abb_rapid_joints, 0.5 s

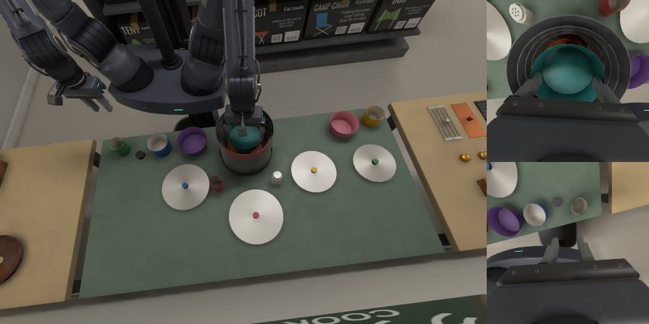R joints -64 5 -39 132 -19 55 35, 276 -139 237, 0 0 -100, 4 -100 0, 36. L joints 0 7 -26 130 -26 38 -6, 291 336 161, 0 0 -100, 0 -100 0, 101. Torso joints 545. Base. Camera 691 396 831, -39 -8 -92, -9 99 -4
T_ROB_R: MoveAbsJ [-64.0,4.7,-39.1,131.8,-18.6,54.5,34.7], vmax, fine, tool0;
T_ROB_R: g_MoveTo 36.1;
T_ROB_L: MoveAbsJ [-0.5,6.9,-25.7,130.2,-25.6,37.7,-5.6], vmax, fine, tool0;
T_ROB_L: g_MoveTo 101.0;
Set_torso [544.7];
Set_base [0.0,0.0,0.0];

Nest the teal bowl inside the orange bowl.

T_ROB_L: MoveAbsJ [6.5,24.4,-26.3,131.9,-24.2,17.0,-7.5], vmax, fine, tool0;
T_ROB_L: g_MoveTo 104.0;
